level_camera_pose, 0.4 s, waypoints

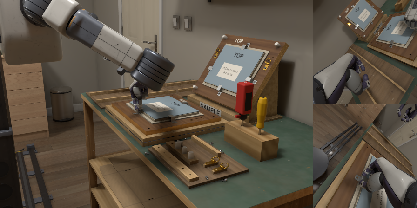R -77 421 1278, 6 99 -9, -41 11 90, 6, tips 15 31 125, 16 60 126, 7 44 69, -10 41 61, -22 40 55. L -215 290 1604, 0 100 0, -100 0 -3, 5, tips 18 -33 106, 18 -61 108, 6 -43 74, -10 -40 66, -22 -39 60. Base. Camera 493, 0 30 95, 100 0 0
R481605569506599491459511590006t500500500i500500500m500500500r500500500l500500500 L446573651500600500400500497005t500500500i500500500m500500500r500500500l500500500 B500500500

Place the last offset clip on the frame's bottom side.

R481605569502600500458501591000t501505499i501495499 L446573651500600500400500497006i500501499r500501500
